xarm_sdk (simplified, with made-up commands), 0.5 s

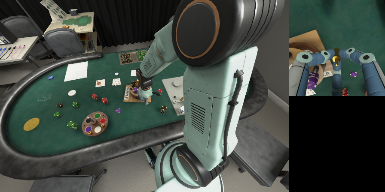R 359 15 893, -1 -2 -100, -26 96 -1, 9, tips 0 -13 144, 10 6 144, -10 6 144. Base. Camera 39 179 1477, 51 -25 -83, -44 -90 0
arm.set_servo_cartesian([359.3, 14.6, 893.1, -179.3, -0.8, -164.8])
arm.set_gripper_position(52)
arm.move_thumb(0.0, -12.9, 143.9)
arm.move_index(10.3, 6.3, 143.8)
arm.move_middle(-10.3, 6.1, 143.7)
base.move(0.0, 0.0, 0.0)

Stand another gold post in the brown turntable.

arm.set_servo_cartesian([387.4, 137.8, 892.5, -179.8, -0.6, -164.8])
arm.set_gripper_position(134)
arm.move_thumb(0.0, 11.5, 127.7)
arm.move_index(-19.9, -11.5, 116.4)
arm.move_middle(19.4, -12.1, 117.2)
base.move(0.1, -0.1, 0.0)
